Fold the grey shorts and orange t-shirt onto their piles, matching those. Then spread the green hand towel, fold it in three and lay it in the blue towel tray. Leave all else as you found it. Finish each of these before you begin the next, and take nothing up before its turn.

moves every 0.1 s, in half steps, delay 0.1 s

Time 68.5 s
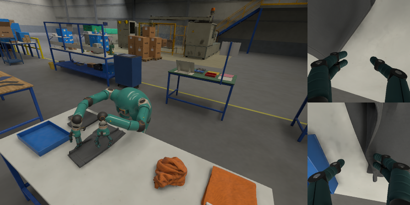C527 R347721478476597494584518448069t500457646i512542647m488543647e352665556 L415705460500599483600501500054t500536645i512465646m488465647e480681490

R470500513
R469502511
R471504510
R476506510
R481506507
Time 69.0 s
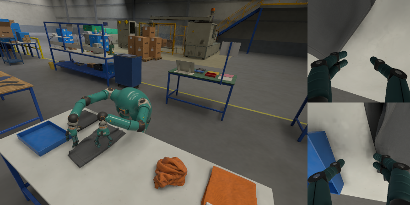C527 R339721481476597494584518448069t500457646i512542647m488543647e346665559 L415705460500598483600501500054t500536645i512465646m488465647e480681490

R489504504
R494502501
hold
hold
hold
R503494505499504498500 L499500503500496500500
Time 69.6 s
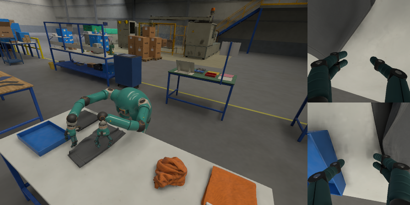C527 R337722481476597494584518448069t500457646i512542647m488543647e345666559 L415705460500598483600501500054t500536645i512465646m488465647e480681490

R505490509498510497500 L500500507501492502500t500499500i500501500m500501500e504496500
R508484514497518495500t500506499i500496499m500496499 L500500512504488502500e509490499
R513480518497522495500t500503500i500497500m500497500 L501500513505484504500e511484498
R515476521496526493500t500506500i500495500m500495500 L500500516505480504500t500496500i500503500m500503500e513482499
R516476523497528490500t500515498i500488499m500488499 L500500516505478504500t500498500i500502500m500502500e513482499
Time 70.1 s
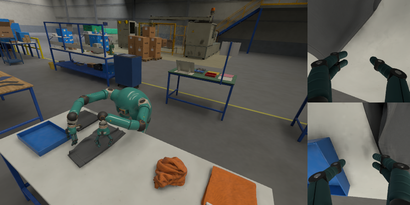C527 R340718485479598495576513437063t500460645i512540646m488540646e340663562 L416705463499599485599503511053t500535645i512465647m488466647e482678490

R516478523497530490500t500503500i500498500m500498500 L499502519506478503500t500495499i500504499m500504499e513478499
R519480524498530492500t500511498i500491499m500491499e480480514 L499502519506478503500t500499500i500501500m500501500e516480500
R517482525496530493500t500496501i500501501m500501501 L499502519505478504500e512484500
R517484525495530491500t500499500 L499504519505478504500e514484501
R517490525497530490500i500501501m500500501 L499504519505478504500i500501500m500501500e514482501
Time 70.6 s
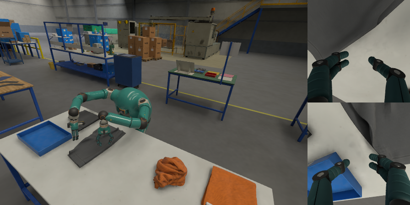C527 R344712491485599496556505417046t500469645i512532646m488532646e335658567 L416706468499599489595505532048t500532645i512468646m488468646e485673490

R517492525497530490500m500499500 L498504517507478505500i500500501m500501500e517480502
R518494527495530491500t500505499i500495499m500495499 L499504519507480505500t500496500i500503500m500503500e510480501
R518496527496530493500t500501501i500497500m500498500 L499504519505480504500t500499500i500501500m500501500e513480502
R518498527499530494500t500506499i500494499m500494499 L499504519504480502500
R520502526501532495500t500499501i500500501m500500501 L500508521504480500500
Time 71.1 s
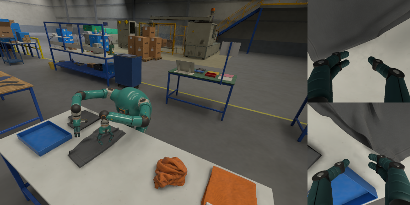C527 R349711498491599495531498405044t500469645i512530647m488530647e329658572 L415707473496600494586506551044t500531645i512469647m488470647e489668491

R519500524501532495500i500501500m500501500 L498508520503482498500
R518502527502530496500m500502500 L498510520502482499500
R519504528501530497500 L498512520502482499500
R519504528500532496500 L499512519503482501500
R519508528500532496500 L499514522504482500500
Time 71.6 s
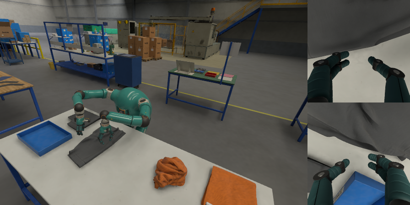C527 R355711506494600498502498400044t500469646i512530647m488530647e326657575 L415710479498600496576504565045t500531645i512469647m488470647e488670490

R519508528500532496500 L499514522503480498500
R521508527501530495500 L498516520502482499500
R521510527502530496500 L498516520503482501500
R522514529501532497500 L498516520503482501500
R521516527500530496500 L498516520502482499500
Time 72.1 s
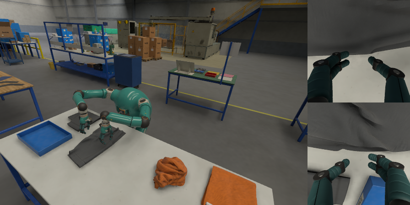C527 R360714514497600499472499404045t500469646i512531647m488530647e323658578 L415714484499600498563502578045t500531645i512469647m488470647e488672490

R518516527501528495500e489500513 L498516520502482499500
R517514525502526496500e493494511 L498516517504484500500
R514512520501520497500e493500508 L498512513503488501500
R510510513499514498500 L499510510502492499500
R504506507
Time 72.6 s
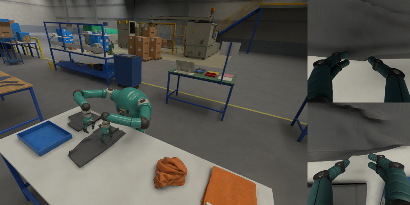C527 R365718520500600500451500413045t500469646i512531647m488530647e321659581 L414718489500600500551500586045t500531645i512469647m488470647e488674490

hold
hold
hold
R502504499499496498500t500499500i500501500m500501500 L502504499
R503514498497488495500 L503512498
R505520497495482491500t500498500m500502500 L505518497
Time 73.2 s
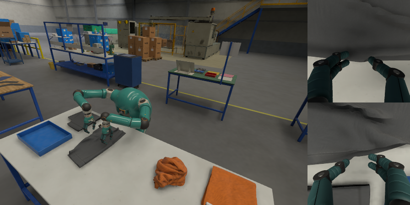C527 R365719520501600499451500413045t500469646i512531647m488531647e320660581 L414719489500600500551500586045t500531645i512469647m488470647e488675490

R505522497495480491500i500501500 L504520495
R504522500493480492500t500498500i500502500 L502522496
R504522500493480492500m500501500 L502522499
R502522499496486493500 L502522499
R499524498498494497500 L502522499
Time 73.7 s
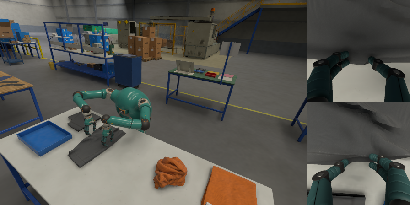C527 R367725520509599495468498405049t500467646i512533647m488532646e318665583 L415724489500600500551500586045t500531645i512469647m488470647e489677490

R499526498499498498500 L500524500
R503526501 L500524500
R502524499
R500520500 L502510499m500497501
R500514500t500499501 L501508497i500501500
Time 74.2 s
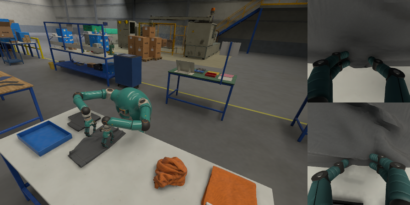C527 R367728520511599494470498405049t500467645i512533647m488533646e317667584 L415728489500600500551501586044t500531645i512469646m488472646e489679490

R500512500 Lm500497501
R500510500 Lm500496502
R500508500t500498501 L502508499t500501501
Rm500500501 Li500501501m500495502
hold
Lt500502500
Lm500494501
Rm500501500
Rt500503500i500497500m500497500 Lt500497499i500503499m500501500
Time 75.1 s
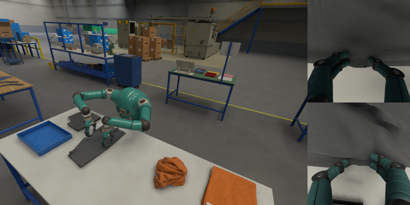C527 R367728520511599494470498405049t500467645i512533647m488533647e317667584 L415727489500600500551500586044t500531645i512469647m488471646e490679490

R498508501t500511498i500492499m500491498 L501508497t500491498i500507498m500506499
Rt500518495i500486497m500485497 Lt500485496i500512497m500511498
Rt500518495i500486497m500486497 L502506499t500485496i500512497m500511497
Rt500515496i500488497m500488497 Lt500482494i500515496m500515496
R500506500t500505500i500494500m500493500 L502506499t500490498i500509499m500509499
Rt500500502i500498501m500497501 Lt500497501i500504501m500504501
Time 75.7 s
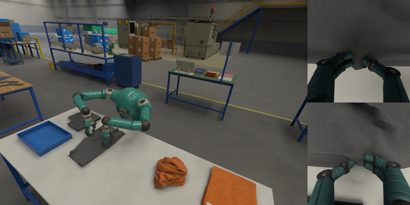C527 R367729520511599494470498405015t500486641i512518644m488518644e317667584 L415728489500600500551500586012t500513640i512484643m488484643e490679490

R501506502t500496503i500500502 L500504500t500502503i500500502
Ri500501501 L500508500t500503503i500499502m500500502
Rt500497502i500501501m500501501 Lt500503502
R500508500t500497501i500502501 Lt500503502i500498501m500499501
Rt500494502i500504502m500504502 Lt500506502i500495501m500495501
Rt500491502i500507502m500507502 L500508500t500509502i500492502m500492502
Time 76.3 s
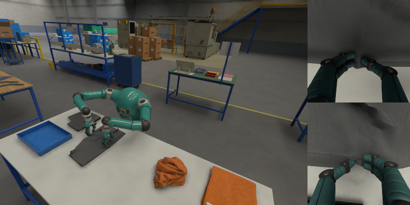C527 R367729520510599494470497405017t500483644i512517645m488517644e317667584 L415728489500600500551500586013t500515644i512485645m488485645e490679490

Rt500491502i500508502m500509502 Lt500510502i500492502m500491502
Rt500491501i500509501m500509502 Lt500510502i500492502m500491502
Rt500492501i500508501m500508502 L502508499t500509502i500492502m500491502
Rt500493501i500508501m500508502 Lt500508502i500492502m500491502
R498508501t500494501 Lt500508502i500492502m500491502
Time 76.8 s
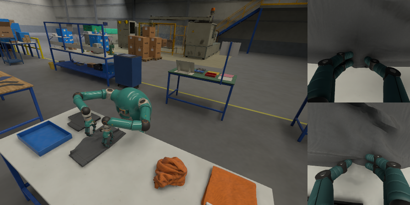C527 R367729520511599494470497405033t500474645i512525646m488523646e317667584 L415728489500600500551500586027t500523645i512478646m488479646e490679490

Rt500502500i500499500m500500501 Lt500499500i500500501m500499500
Rt500515496i500488497m500489498 L499508498t500492498i500506499m500506499
Rt500526490i500479494m500480494 Lt500485495i500512497m500512497
Rt500528487i500477492m500477492 Lt500482493i500514495m500514496
Rt500520491i500482494m500482494 L502506499t500480491i500516494m500516494
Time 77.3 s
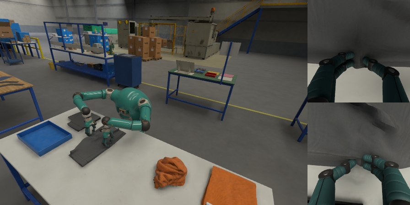C527 R367729520510599494470498405000t500494638i512510642m488510642e317667584 L415728489500600500551500586009t500512641i512486644m488487644e489679490

R500504500t500507499i500491498m500491498 Lt500488496i500510497m500510497
R500506500t500502502i500495500m500496500 Lt500496500i500505500m500505500
Rt500498503i500498501m500499501 L500506500t500500501i500502501m500502501
Rt500496503i500499501m500500501 L500508500t500501502i500501501m500501501
Rt500495504i500500501m500501502 Lt500502502i500500501m500500501
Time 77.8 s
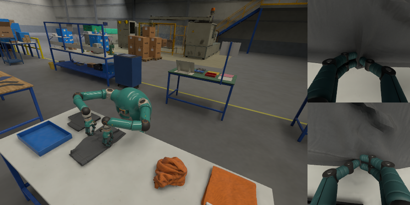C527 R367729520510599494470497405000t500493641i512510644m488509643e317667584 L415728489500600500551500586004t500510642i512489644m488489644e490679490

Rt500495503i500502501m500502502 Lt500502502i500499502m500499502
Rt500496503i500503502 Lt500503502i500498502m500498502
Rt500497502m500504503 Li500498501
Rt500495502i500505502m500506503 Lt500504501i500496501m500496501
Rt500493502i500507502m500508503 Lt500506502i500495502m500495502
R500508500t500492502i500508502m500509503 L502508499t500506502i500494502m500494502
Rt500492502i500508502m500509503 Lt500506502i500494502m500494502
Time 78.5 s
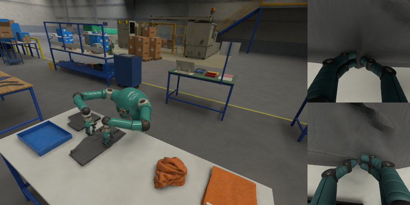C527 R367729520511599494470497405010t500486644i512513645m488512645e317667584 L415728489500600500551500586009t500514644i512488645m488488645e490679490

Rt500493502i500507502m500509503 Lt500507502i500494502m500493502
Rt500501500i500500501m500502501 Lt500501501i500499501m500499501
R497508499t500507498i500495499m500496500 Lt500496499i500503500m500503500
Rt500514495i500490497m500491498 L499508498t500490497i500507498m500507498
Rt500516493i500488495m500489496 Lt500488495i500509497m500509497
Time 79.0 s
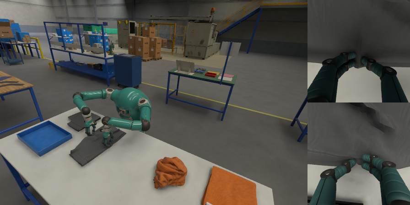C527 R367729520510599494470497405005t500489643i512512645m488511645e317667584 L415728489500600500551500586007t500512644i512488645m488488645e490679490

Rt500518491i500485494m500485494 Lt500483492i500513495m500513495
Rt500513494i500488496m500488496 Li500513495m500513495
R500508500t500511495i500491497m500490497 Lt500487494i500511496m500511496
Rt500509496i500493497m500492497 Lt500488494i500510496m500510496
Rt500507497i500495498m500494498 Lt500490496i500508497m500509497
Rt500504499i500497499m500496499 L502508499t500491496i500507497m500508497
Rt500511495i500492497m500491497 Lt500484492i500513494m500514494
Rt500517491i500487494m500485494 Lt500478487i500518491m500518491
Rt500521487i500483492m500482492 Lt500477487i500519491m500519491
Rt500522486i500483491m500481491 Lt500477486m500519491
Lt500477486
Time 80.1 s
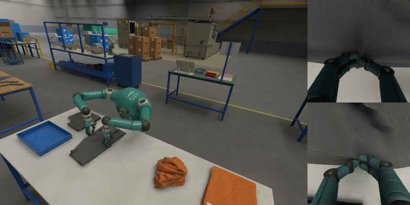C527 R367729520510599494470497405000t500493642i512506644m488509644e317667584 L415728489500600500551500586000t500508643i512491645m488491645e490679490

Li500520490
hold
Lm500519490
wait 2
R501504502
R501502502
R500500500t500519489m500483492
R499494498t500511494i500490496m500488495
R499492498t500509496i500492497m500491496
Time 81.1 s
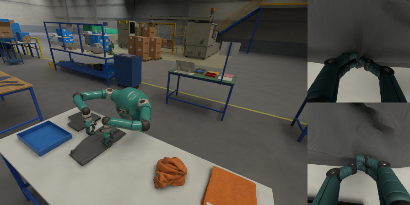C527 R367729520511599494470498405000t500502638i512501641m488502642e317667584 L415728489500600500551500586000t500508643i512491645m488491645e490679490

R499492498t500506498i500494499m500492498
R500494500t500503500i500497500m500496499
R500494500t500501501i500499500m500497500
R500494500t500498501i500501500m500499499
R499494498t500492503i500506501m500504501
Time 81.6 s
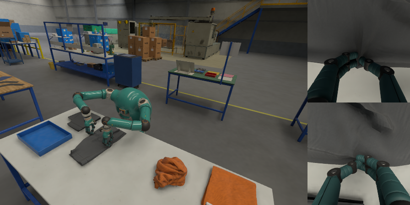C527 R367727520510599494470498405000t500500641i512502644m488504644e317666584 L415728489500600500551500586000t500508643i512491645m488491645e490679490

R499494498t500488505i500509503m500507502
R500494500t500487505i500510503m500508502
R500494500501500502500t500480505i500516503m500515502
R500494500502500503500t500493501i500505501m500505501
R500494500503500505500t500489500i500510500m500510500
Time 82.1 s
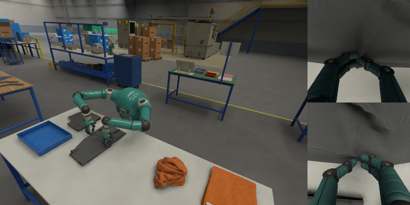C527 R367725520509599495470498405016t500483646i512516647m488516647e318665583 L415728489500600500551500586000t500508643i512491645m488491645e490679490

R501494502503500505500t500497500i500503500m500503500
R503494501503500505500t500489500i500511500m500511500
R501496502503500505500t500484500i500517500m500517500
R500498500t500480500i500521500m500521500
R500500500501498502500
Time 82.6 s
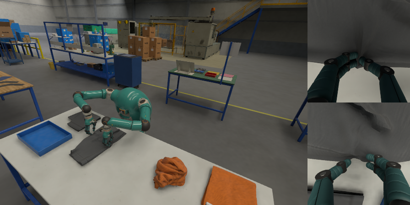C527 R367723521505600497469499405049t500466646i512532647m488532647e319664582 L415728489500600500551500586000t500508643i512491645m488491645e490679490

hold
hold
R501498497500496500500i500501500m500501500
R502498496500490500500t500501500
R502496496500482500500t500506500i500496500m500496500
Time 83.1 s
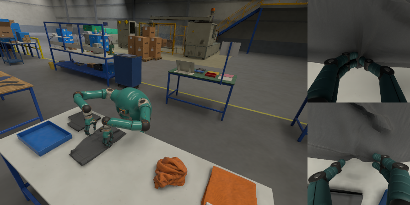C527 R367723520505600498474499404065t500459646i512540647m488541647e319664581 L415728489500600500551500586000t500508643i512491645m488491645e490679490

R502494496498476501500t500503500i500497500m500497500
R504492495498470501500t500506499i500495499m500495499
R503492494497468499500t500515497i500488498m500488498e502494499
R503494494497468499500t500503500i500498500m500498500
R503494494498468501500t500511498i500491499m500491499
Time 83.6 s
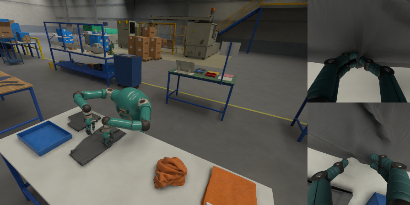C527 R368721519505600497500497400043t500471644i512531646m488531645e320663581 L415728489500600500551500586000t500508643i512491645m488491645e490679490

R504496495498468501500t500496501i500501501m500500501
R504496495497468499500t500499501i500498501m500497501
R504498495497466499500i500500501m500500501
R504498495498466501500t500501500i500497500m500498500
R504500495498468501500t500506499i500496499m500496499
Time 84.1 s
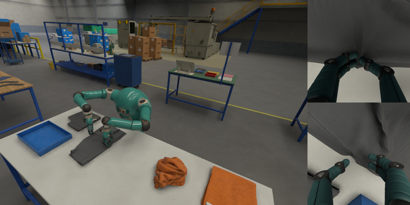C527 R369720518506600497531495405043t500469645i512530647m488530647e321664579 L415728489500600500551500586000t500508643i512491645m488491645e490679490

R502500496498470501500t500502500i500498500m500498500
R502502496498468501500t500506499i500495499m500495499
R502502496498468501500t500498501i500500501m500500501e502496499
R502502496498468501500i500501500
R502502496497468499500
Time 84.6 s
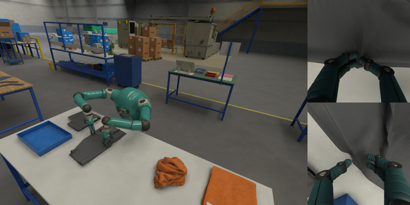C527 R370720517506600497558494419037t500472645i512527647m488527647e322664579 L415728488500600500551500586000t500508643i512491645m488491645e490679490

R502504496497468499500m500501500
R502504496497468502500
R505504497497466502500
R503504498498468501500
R501504497498472501500
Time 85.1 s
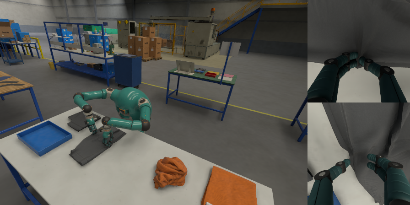C527 R371721517507600496580493441040t500471646i512528646m488528647e322666578 L415728489500600500551500586000t500508643i512491645m488491645e490679490

R501506497498474501500
R501506497498478501500
R501504497500486500500
R502502499500492500500
hold
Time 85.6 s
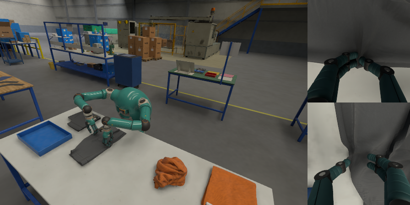C527 R371722516507600497589493455040t500471646i512528646m488528647e322667577 L415728488500600500551500586000t500508643i512491645m488491645e490679490

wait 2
R499504498
R499514498
R500522500
R500522500
R501522497
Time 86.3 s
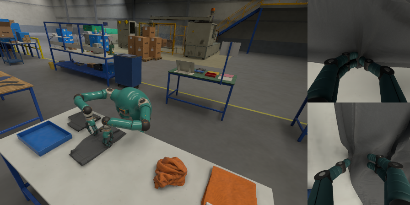C527 R371725516507600497589493455040t500471646i512528646m488528647e322669577 L415728488500600500551500586000t500508643i512491645m488491645e490679490

R501522497
R500518500
R500514500
hold
R500510500 L500508500
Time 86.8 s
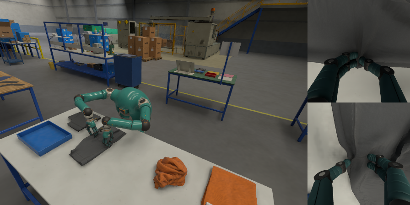C527 R371728516506600496589493455039t500472645i512528646m488528647e322670577 L415728489500600500551500586000t500508643i512491645m488491645e490679490

hold
hold
R500508500i500500501
Rt500499501
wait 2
Rt500503499i500496499m500497499
R502508499500500500500t500511497i500491497m500491498
R503508498501500502500t500520493i500484495m500484496
R505506497t500528488i500477492m500478492
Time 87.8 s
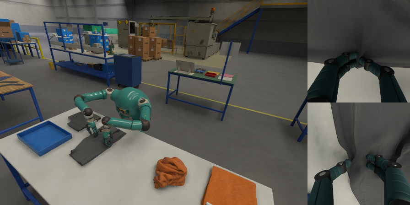C527 R372728516505600497589494455024t500480643i512521645m488521645e323670576 L415728489500600500551500586000t500508643i512491645m488491645e490679490

R502506496t500525489i500478493m500479493
R501506497t500515495i500485496m500486496
R502504499t500506499i500491498m500492499
R503506498t500502501i500494499m500495500
R503508498501500497500t500501501i500495499m500496500
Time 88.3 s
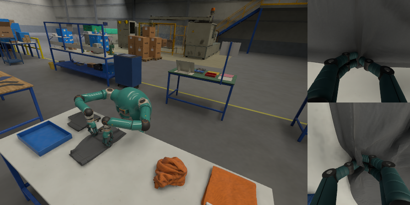C527 R373729515505600497589494455000t500494639i512510643m488509643e323670576 L415728489500600500551500586000t500508643i512491645m488491645e490679490

R503508498500500496500t500500502i500497500m500498500
R503508498t500505499i500492498m500494498
R505508497499500498500t500506499m500494498
Rt500514494i500486495m500488495
R503508498t500516492i500484494m500486494
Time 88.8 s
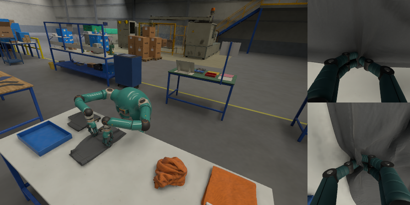C527 R373729515508600496589491455000t500494640i512509644m488508644e323671576 L415728489500600500551500586000t500508643i512491645m488491645e490679490

R505508497t500518490i500482492m500484492
R505508497t500519489m500483492
R505506497i500482491
R505506497
Rm500483492
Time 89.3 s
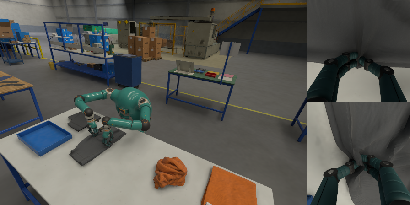C527 R374729514508600496589491455000t500495640i512508644m488508644e324671575 L415728489500600500551500586000t500508643i512491645m488491645e490679490

R502508499
R502508499
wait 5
R502504499 L502504499
R500498500 L502500499
R500492500500502500500 L500492500
R498486501m500482491 L500486500
R497480499500502500500t500519489 L500480500
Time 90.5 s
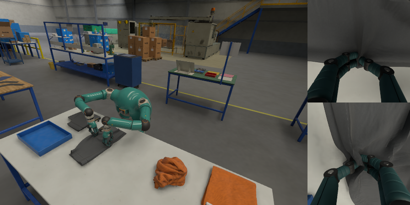C527 R375727514508600496589491455000t500495641i512508644m488508644e323670575 L415727488500600500551500586000t500508643i512491645m488492644e489678490

R497476499500504500500 L500478500m500519491
R498476501 L501476502
R497476502500502500500i500481491 L501476502
R497476502500502500500 L500478500t500477486
R496476500500504500500 L500478500
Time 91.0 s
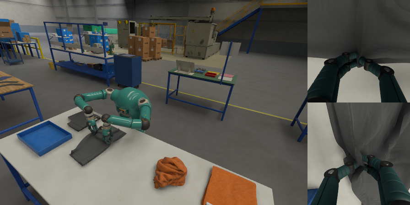C527 R374721514508600495588491452000t500495641i512508645m488508644e323667576 L415721489500600500551500586000t500508643i512491645m488492645e489675490

R497476499 L500476500
R498476501502502499500 L500478500
R497478502502502499500 L500480500
R496482500499502498500 L500482500
R498486501 L500484500
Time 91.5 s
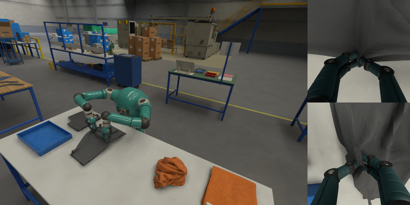C527 R373715515508600496586490450000t500495641i512508645m488508644e323665577 L415715489500600500551500586000t500508643i512491645m488492645e488673490

R500490500500502500500 L500490500
R500494500 L502494499
L502498499
hold
hold
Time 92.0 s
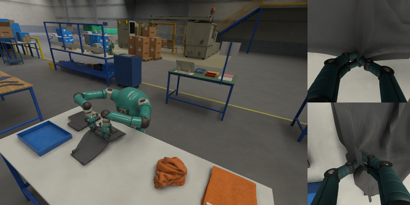C527 R373713515509600495586490449000t500495641i512508645m488508644e323664577 L415713489500600500551500586000t500508643i512491645m488492645e488672490

hold
R502504499
R505508497
R509512495
R511514496
R512518493t500520488
R512522493
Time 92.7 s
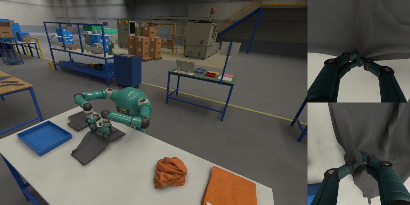C527 R375716514509600495586490449000t500495641i512508645m488508644e325666575 L415713489500600500551500586000t500508643i512491645m488492645e488672490

R510524494
R509524495i500481490m500481491
R505522497
R505520497e500502500
R503516498i500480490
